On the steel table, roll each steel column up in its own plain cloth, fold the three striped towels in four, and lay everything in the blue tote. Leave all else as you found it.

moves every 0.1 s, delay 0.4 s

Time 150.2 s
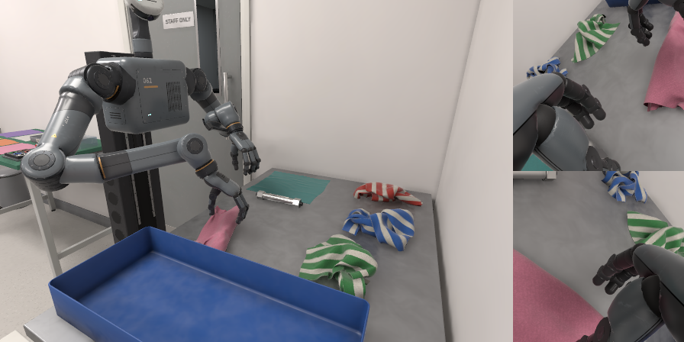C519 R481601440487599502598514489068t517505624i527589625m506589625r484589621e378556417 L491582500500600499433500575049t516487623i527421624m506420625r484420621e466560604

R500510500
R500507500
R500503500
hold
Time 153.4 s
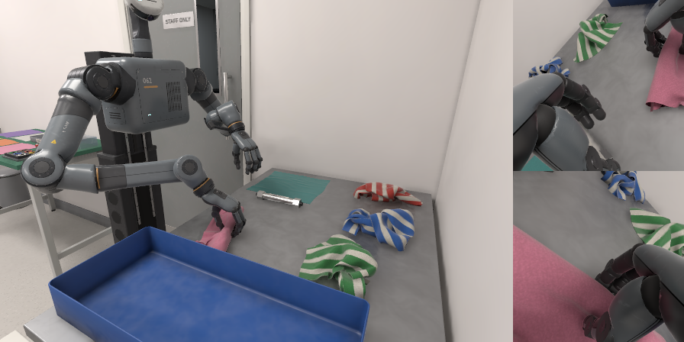C519 R481611440500600500599500488023t517530622i526570624m506570624r485570621e370559421 L491582500500600499433500575049t516487623i527421624m506420625r484420621e466560604

Rt504531487i498479493m500488497r501492497
Ri499482494
hold
Rt503526488m500493497
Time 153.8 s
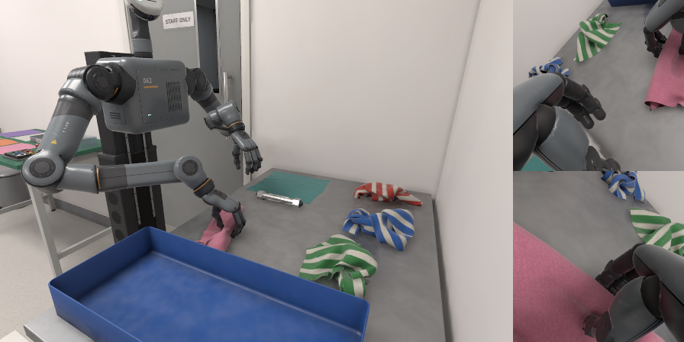C519 R481612440500600500599500488020t517531622i525568625m506568624r486567622e370559421 L491582500500600499433500575049t516487623i527421624m506420625r484420621e466560604

Ri499482494m500492497
hold
hold
Rt504527487
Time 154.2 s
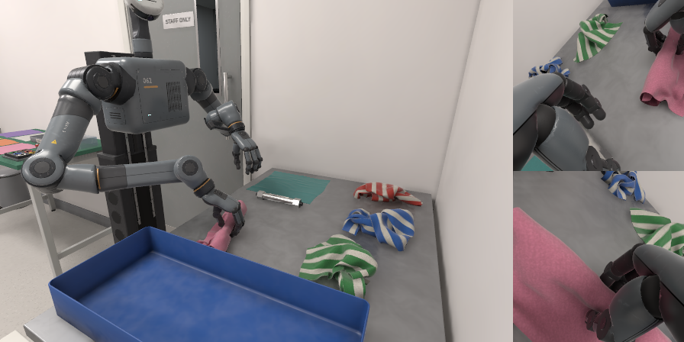C519 R481611440500600501599500488009t518537621i525563624m506562623r486564621e370559421 L491582500500600499433500575049t516487623i527421624m506420625r484420621e466560604

Ri499482493m500492497
hold
hold
hold
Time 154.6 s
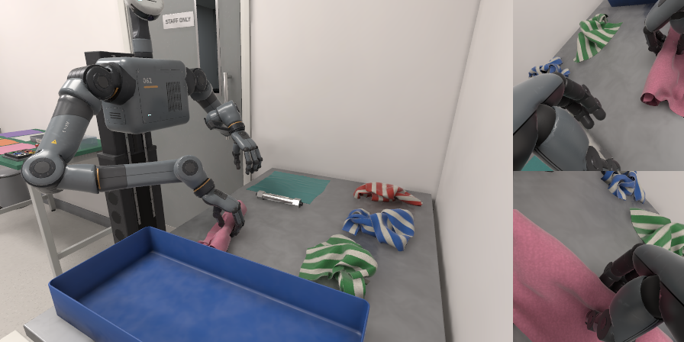C519 R481611440500600501599500488009t517537621i525563624m506562623r486564621e370559421 L491582500500600499433500575049t516487623i527421624m506420625r484420621e466560604

hold
R500497500
hold
Rt504524489
hold
